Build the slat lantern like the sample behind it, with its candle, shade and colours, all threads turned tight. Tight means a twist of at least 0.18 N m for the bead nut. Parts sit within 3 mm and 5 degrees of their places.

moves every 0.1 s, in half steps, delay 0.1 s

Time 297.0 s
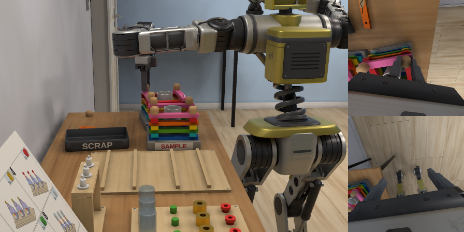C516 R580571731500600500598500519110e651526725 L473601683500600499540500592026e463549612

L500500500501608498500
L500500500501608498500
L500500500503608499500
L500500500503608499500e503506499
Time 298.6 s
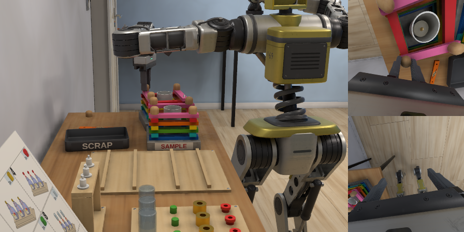C516 R580571731500600500598500519110e651526725 L473601683500600500451500413026e463548611

L500500500502608501500e503508499
L500500500500608500500
L500500500500600500500
L500500500501562498500
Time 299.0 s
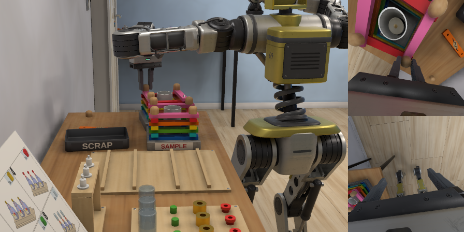C516 R580571731500600500598500519110e651526725 L473601683500600500406500465026e463549611

L500500500501522498500
hold
hold
L500500500500500500510
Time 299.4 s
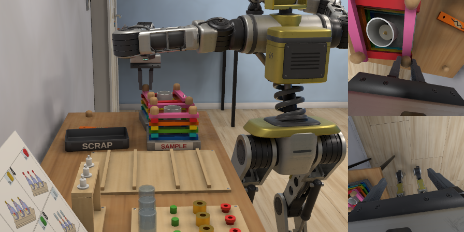C516 R580571731500600500598500519110e651526725 L473601683500600500400500493026e463548611

hold
hold
hold
L500500500500492500500
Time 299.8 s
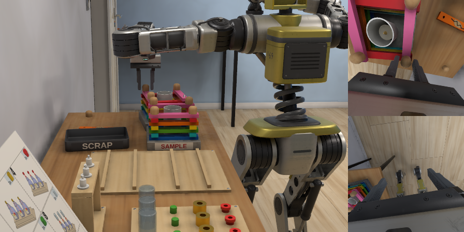C516 R580571731500600500598500519110e651526725 L473601683500600500400500493036e463548611

L500500500500454500500
L500500500500414500500
L500500500500396500500
L499500502500394500500e501506503
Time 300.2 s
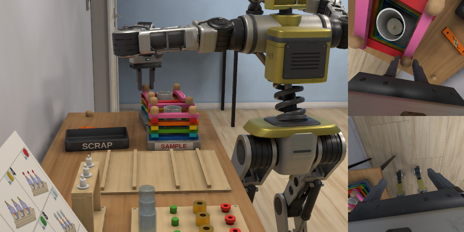C516 R580571731500600500598500519110e651526725 L473601683500600500413500451036e463548611

L500500500500394500500
L500500500500392500500
L500500500500392500500
L500500500500392500500
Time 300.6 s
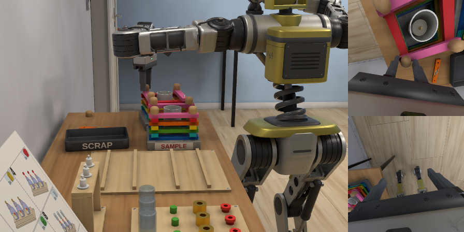C516 R580571731500600500598500519110e651526725 L473601683500600500485500401036e463548611

L500500500500392500500
L500500500500392500500e501504503
L500500500500394500500
L500500500500394500500
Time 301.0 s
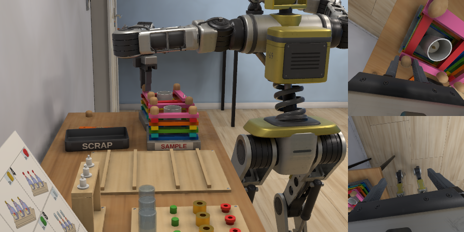C516 R580571731500600500598500519110e651526725 L473601683500600500553500415036e463548611

L500500500498392499500
L502500501500392500500e500502500
L500500500500392500500
L500500500500392500500
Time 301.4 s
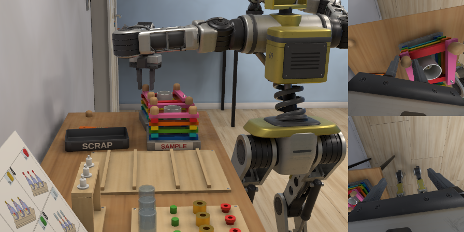C516 R580571731500600500598500519110e651526725 L473601683500600500599500489036e463548611

L500500500500392500500
L500500500500394500500e502508501
L500500500500394500500
L500500500500392500500
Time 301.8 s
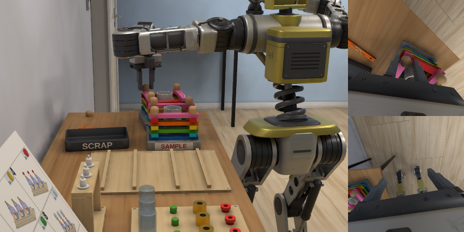C516 R580571731500600500598500519110e651526725 L473601683500600500583500556036e463549611

L500500500500392500500
L500500500500392500500
L500500500501392498500
L500500500500392500500e501504498
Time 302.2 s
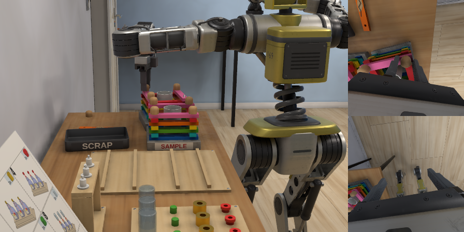C516 R580571731500600500598500519110e651526725 L473601683500600500506500600036e463548611

L500500500500392500500
L500500500500394500500
L500500500500394500500
L500500500500400500500e501504498
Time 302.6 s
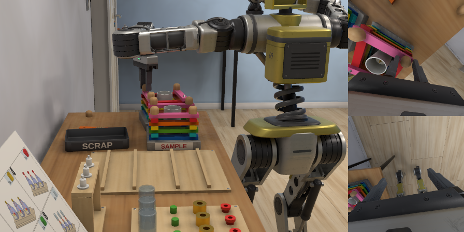C516 R580571731500600500598500519110e651526725 L473601683500600500432500573036e463548611

L500500500500436500500
L500500500
hold
L500500500500500500464
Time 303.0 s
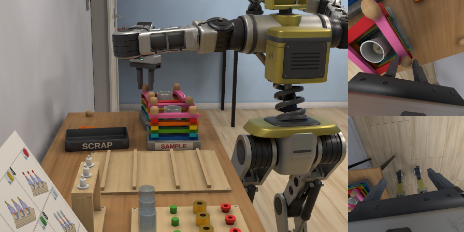C516 R580571731500600500598500519110e651526725 L473601683500600500414500551036e463549611

hold
hold
hold
L500500500500508500500
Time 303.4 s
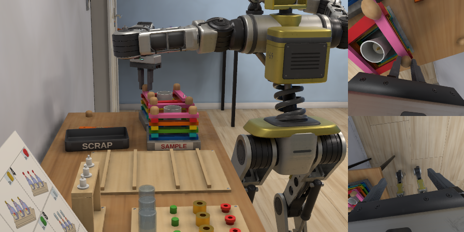C516 R580571731500600500598500519110e651526725 L473601683500600500414500551026e463549611

L500500500500546500500
L500500500500586500500
L500500500500604500500
L500500500500606500500e501504498
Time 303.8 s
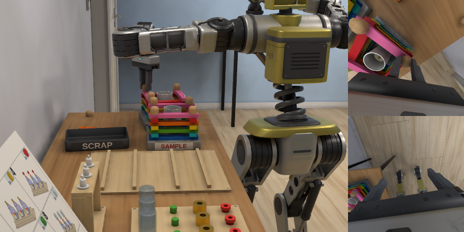C516 R580571731500600500598500519110e651526725 L473601683500600500452500588026e463548611

L500500500500606500500
L500500500500608500500
L500500500500608500500
L500500500501608498500
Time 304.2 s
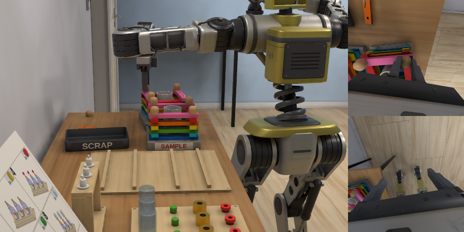C516 R580571731500600500598500519110e651526725 L473601683500600500521500598026e463548611

L500500500501608498500e502508501
L500500500500608500500
L499500502502608501500
L500500500503608499500
